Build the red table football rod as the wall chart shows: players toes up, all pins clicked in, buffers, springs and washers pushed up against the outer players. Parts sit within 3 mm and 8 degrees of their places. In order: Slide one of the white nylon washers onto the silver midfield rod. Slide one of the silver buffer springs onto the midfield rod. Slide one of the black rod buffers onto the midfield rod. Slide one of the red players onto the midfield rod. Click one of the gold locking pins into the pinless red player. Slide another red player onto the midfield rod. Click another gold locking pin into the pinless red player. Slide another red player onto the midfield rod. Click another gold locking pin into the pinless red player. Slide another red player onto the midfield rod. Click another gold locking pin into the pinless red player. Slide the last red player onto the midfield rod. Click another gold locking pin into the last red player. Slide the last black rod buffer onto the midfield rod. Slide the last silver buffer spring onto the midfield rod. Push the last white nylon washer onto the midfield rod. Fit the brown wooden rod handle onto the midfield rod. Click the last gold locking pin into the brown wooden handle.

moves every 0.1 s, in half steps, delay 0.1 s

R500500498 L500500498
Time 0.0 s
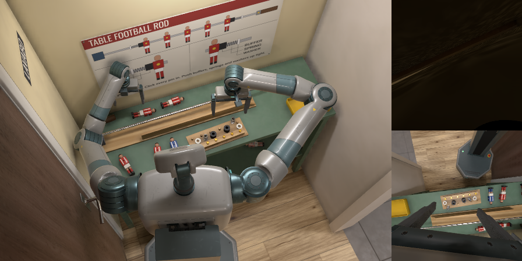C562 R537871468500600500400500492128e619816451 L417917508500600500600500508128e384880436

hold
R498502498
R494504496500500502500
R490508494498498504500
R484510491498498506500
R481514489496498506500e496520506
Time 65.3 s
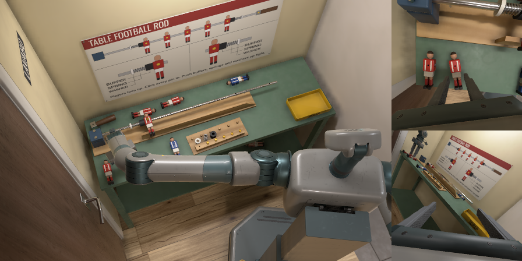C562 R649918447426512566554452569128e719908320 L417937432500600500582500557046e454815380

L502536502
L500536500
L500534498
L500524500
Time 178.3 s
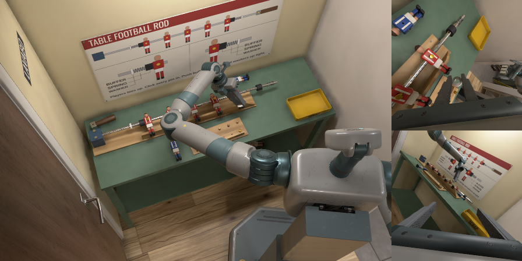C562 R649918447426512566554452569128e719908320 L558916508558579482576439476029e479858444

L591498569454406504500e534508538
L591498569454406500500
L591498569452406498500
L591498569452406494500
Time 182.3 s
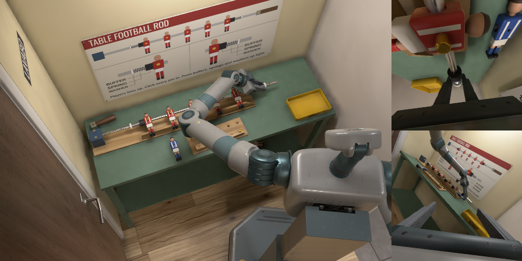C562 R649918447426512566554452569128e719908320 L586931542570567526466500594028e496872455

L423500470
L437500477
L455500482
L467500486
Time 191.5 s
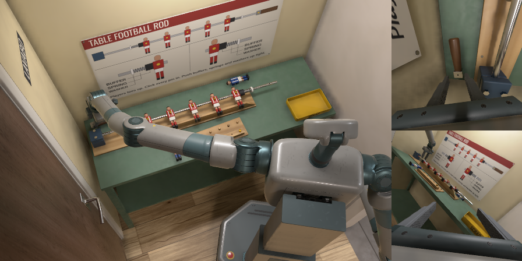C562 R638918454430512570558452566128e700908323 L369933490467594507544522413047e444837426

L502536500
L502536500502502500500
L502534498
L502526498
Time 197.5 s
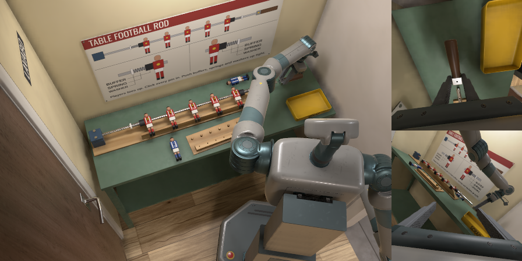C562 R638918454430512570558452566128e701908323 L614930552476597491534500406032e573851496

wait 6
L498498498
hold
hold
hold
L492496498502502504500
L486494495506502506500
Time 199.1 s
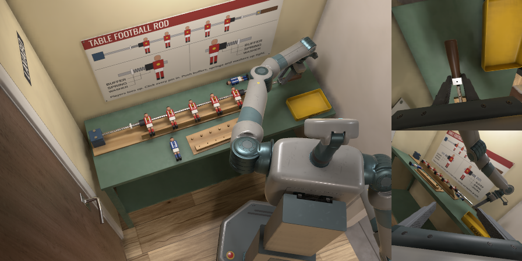C562 R638918454430512570558452566128e701908323 L612930552473596494533504406032e570851497

L473498489
L467498486
L451498482
L435504477e421506512
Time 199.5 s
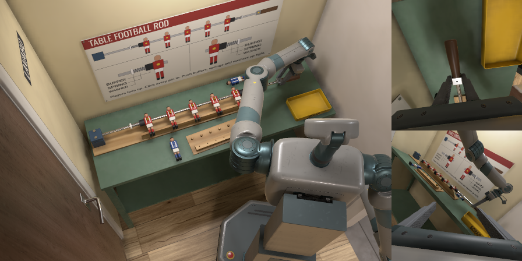C562 R638918454430512570558452566128e701908323 L609929550473596495533504406032e564852498

L439506477
L445506479
L455506482
L465506486
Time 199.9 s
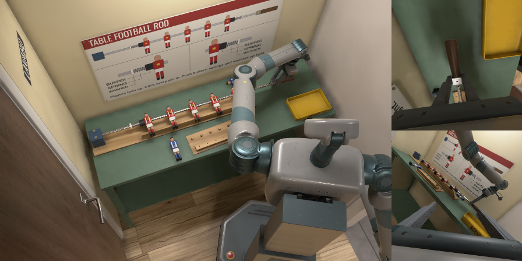C562 R638918454430512570558452566128e701908323 L601929548474596495533504406032e552852500

L474506491
L484506493
hold
hold
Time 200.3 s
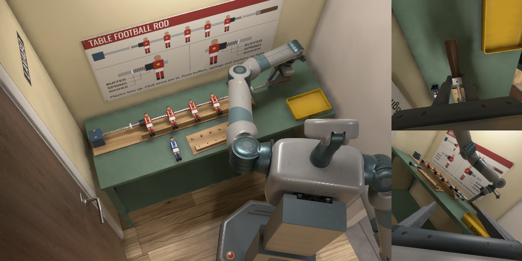C562 R638918454430512570558452566128e701908323 L597929546474596494533504406032e547852500

hold
L492506496
L490508496
hold
hold
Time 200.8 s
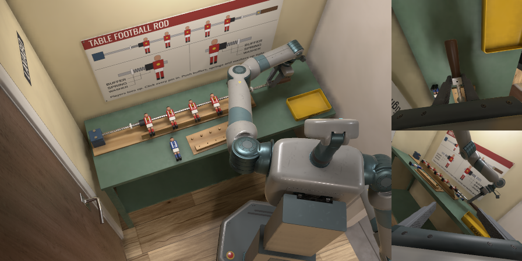C562 R638918454430512570558452566128e701908323 L596929546474596494533504406032e546853500

L492506496
hold
hold
hold
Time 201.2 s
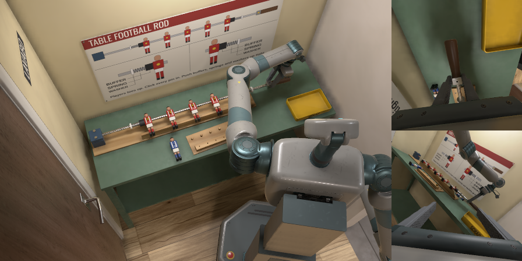C562 R638918454430512570558452566128e701908323 L596929546474596494533504406032e546853500

hold
L496504498
L496502498500500502515
hold
L498500498
hold
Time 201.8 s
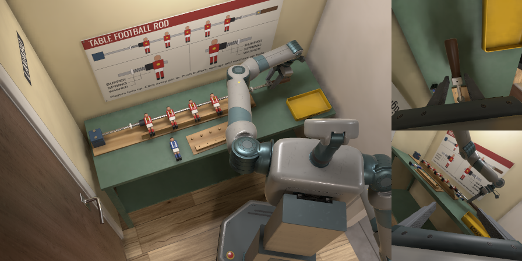C562 R638918454430512570558452566128e701908323 L595929546473596494533504406047e546853500

L500492498
L498468494500498500500
L491442486502494500500
L472432455506474498500
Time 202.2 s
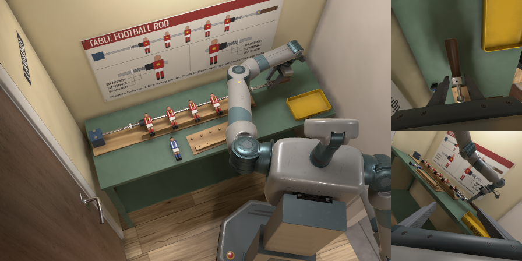C562 R638918454430512570558452566128e701908323 L596928546473596494533504406047e546852500

L448440419512454495500e384472498
L428460386518432491500e347484484
L414478368523414489475e329498467
L409492353521402487500
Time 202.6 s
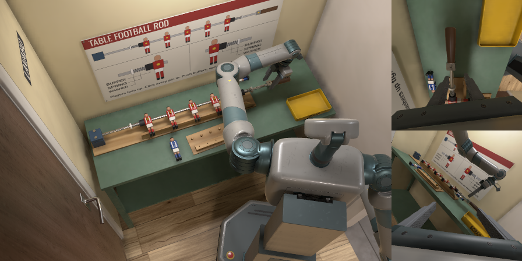C562 R638918454430512570558452566128e701908323 L588917534477597496556510418047e524848498

L409500349519398485500
L409502349517396485500
L409504349515394485500
L409508351511392485500
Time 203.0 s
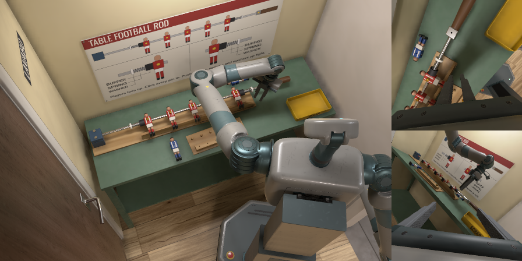C562 R638918454430512570558452566128e701908323 L576917513486599498588512455022e504852491

L409514351509394482500e357520397
L417536366507406484500
L430562382503422486500
L452576416500446490500
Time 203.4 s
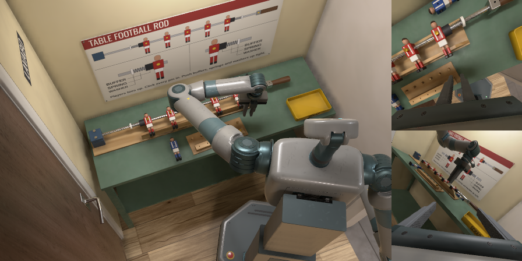C562 R638918454430512570558452566128e701908324 L560920488497600501599503516022e477858471

L472578451
L487558477
hold
L498514496
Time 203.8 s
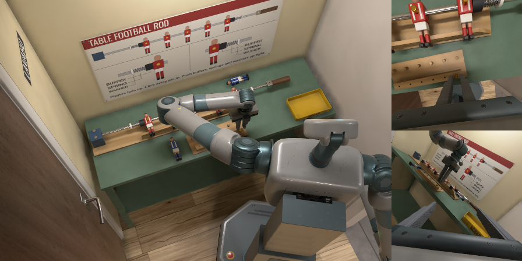C562 R638918454430512570558452566128e701908324 L555931480500600500594500533022e472862464

hold
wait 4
L502502500
hold
hold
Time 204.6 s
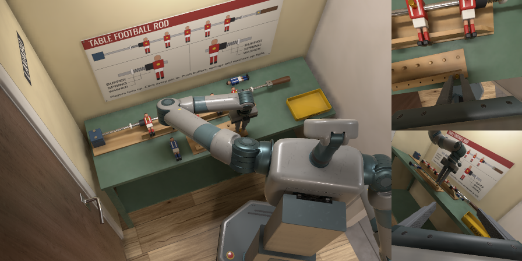C562 R638918454430512570558452566128e701908323 L555933480500600500594500534022e472863464

hold
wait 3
L500508498
L500518498
L500526498
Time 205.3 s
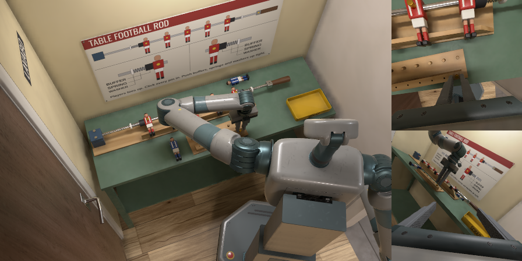C562 R638918454430512570558452566128e701908323 L555934480500600500594500534022e472863464

L502528498
L502522498
L500512498500500500478
hold
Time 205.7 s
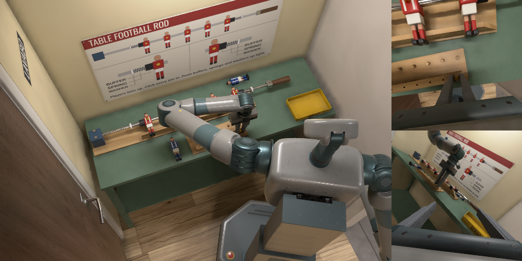C562 R638918454430512570558452566128e701908323 L555937480500600500594500534017e472865463

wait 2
L500498498
L500478498
L504456502
L517440525
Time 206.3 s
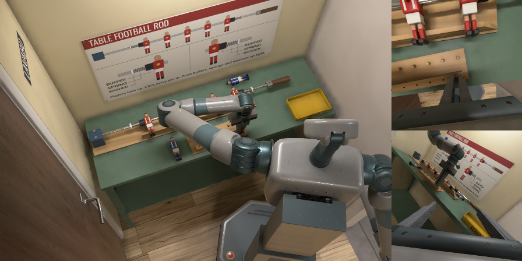C562 R638918454430512570558452566128e701908323 L555937480500600500594500534012e472865463

L535438554
L556444589
L572450616e582484580
L584456632e596484585
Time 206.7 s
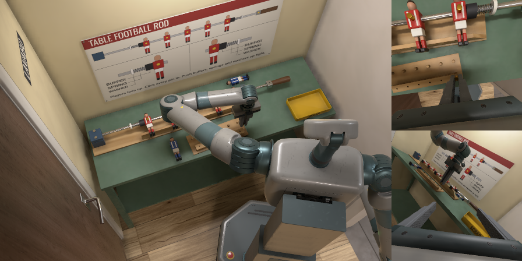C562 R638918454430512570558452566128e701908323 L561927489500600500594500534012e480861472

L587458641e604478585
L589462643
L589462643
L589464643
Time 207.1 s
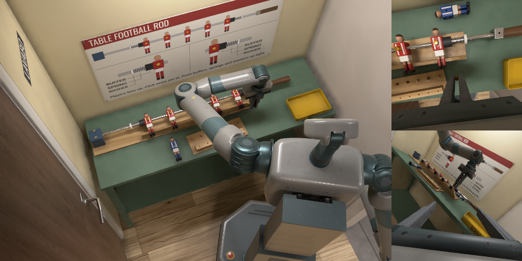C562 R638918454430512570558452566128e701908323 L573921509500600499594501534012e493859483

L587464643
L583470636
L578480626
L559502595
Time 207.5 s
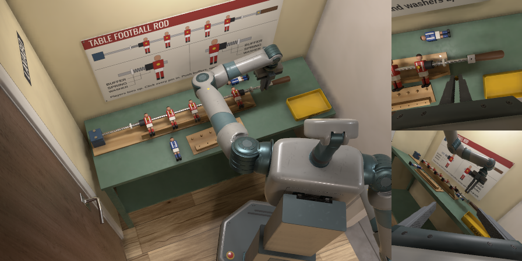C562 R638918454430512570558452566128e701908323 L587915532500600498594501534012e512855493

L539522564
L518526533
hold
hold
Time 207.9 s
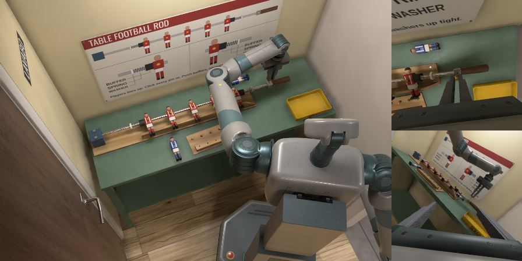C562 R638918454430512570558452566128e701908323 L595917545500600499594501534012e525854497

hold
hold
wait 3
L498500498e498492502
hold
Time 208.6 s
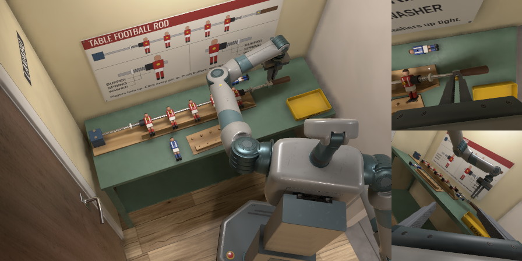C562 R638918454430512570558452566128e701908323 L595918545500600500594500534012e526854497

hold
L498498498
hold
hold
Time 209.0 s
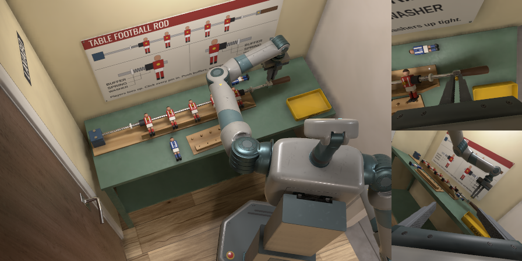C562 R638918454430512570558452566128e701908323 L595918545500600500594500534012e525853497

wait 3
L500508498
L500518498
L500526498
L500528498
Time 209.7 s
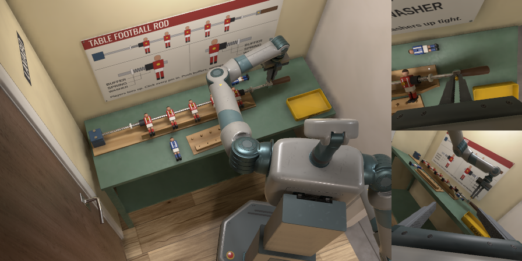C562 R638918454430512570558452566128e701908323 L595919545500600500594500534012e525854497

L500526498
L500526498
L498530498
L498532498
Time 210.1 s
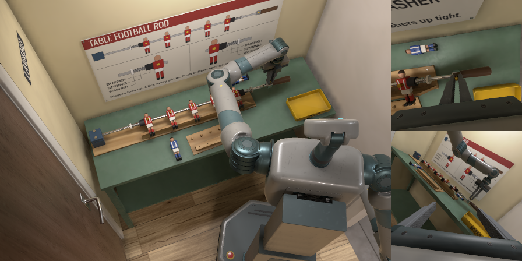C562 R638918454430512570558452566128e701908323 L595924545500600500594500534012e526857496

L498524498
hold
hold
hold
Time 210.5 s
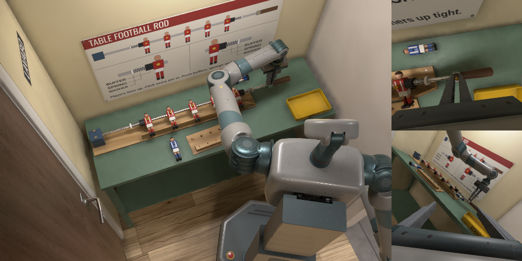C562 R638918454430512570558452566128e701908324 L595925545500600500594500534012e526857496

L498506498
L498502498500500500510
L498500498
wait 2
L498494496
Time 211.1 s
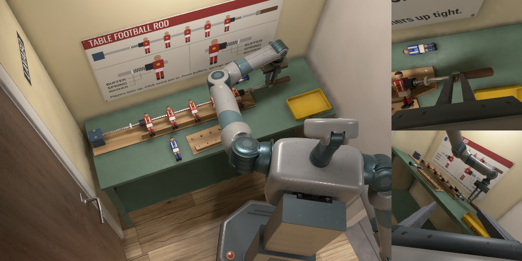C562 R638918454430512570558452566128e701908323 L595925545500600500594500534022e526858496

L498476498
L500452498
L500420496
L500396490
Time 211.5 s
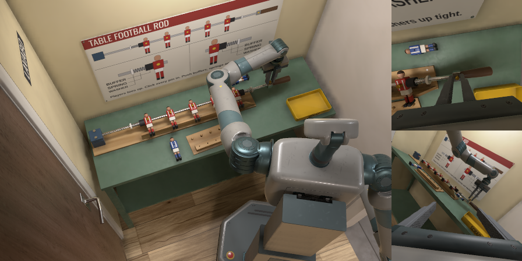C562 R638918454430512570558452566128e701908323 L595922545500600500594500534022e525856497

L499378478e485438513
L500370462500500500540
L499384432500500500540e472434509
L499410402498500500540e460440502
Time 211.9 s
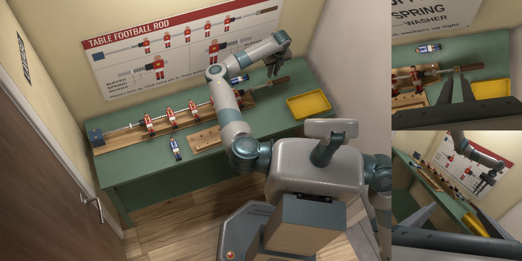C562 R638918454430512570558452566128e701908323 L595904543500600501594499534022e523848498

L498444384498500502540e454458496
L498472380498500502540e456462494
L497492394498500500540e466472494
L498500414498500500540e474482495
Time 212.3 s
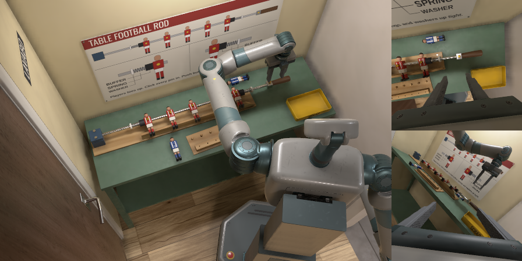C562 R638918454430512570558452566128e701908323 L595893527500600501594500534062e517840498

L499502444496500500534
hold
hold
hold
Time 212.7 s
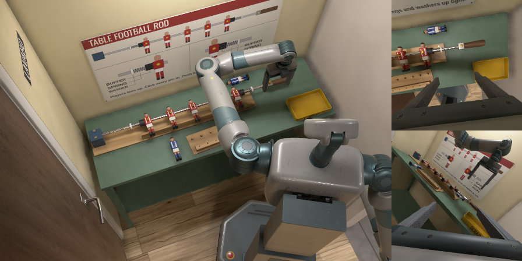C562 R638918454430512570558452566128e701908324 L595892516500600501594500534110e513837498

hold
hold
hold
hold
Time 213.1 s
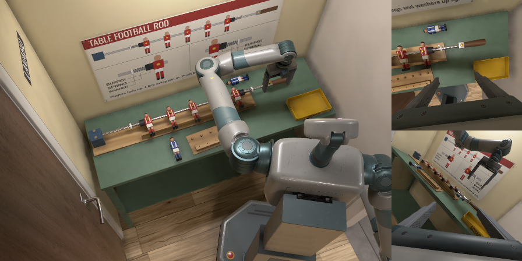C562 R638918454430512570558452566128e701908324 L595893516500600500594500534110e513837498

hold
hold
hold
hold
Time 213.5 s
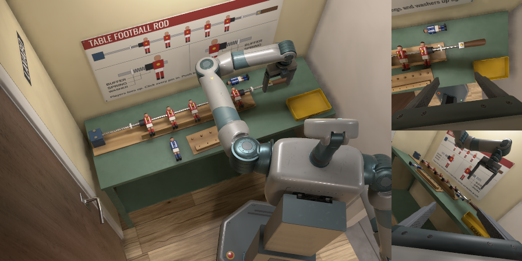C562 R638918454430512570558452566128e701908324 L595893516500600500594500534110e513837498

hold
hold
hold
hold
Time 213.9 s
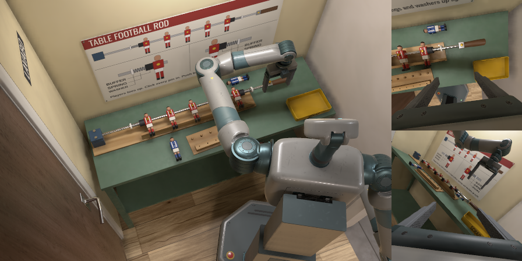C562 R638918454430512570558452566128e701908324 L595893516500600500594500534110e513837498

done
